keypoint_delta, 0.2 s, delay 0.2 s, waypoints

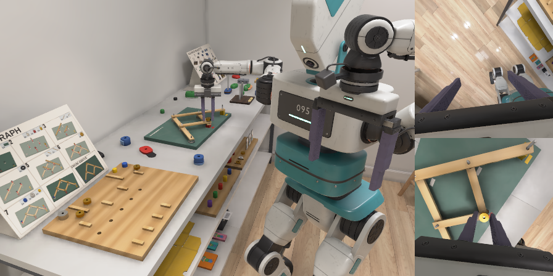R -6 594 1491, 0 100 -1, 100 0 -3, 33. L 268 335 556, 0 100 0, -57 0 82, 128. Base. Camera 1442, -1 43 90, 100 2 0

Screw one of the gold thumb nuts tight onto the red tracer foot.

R501499500504500477493501525 L500501500 B500500500
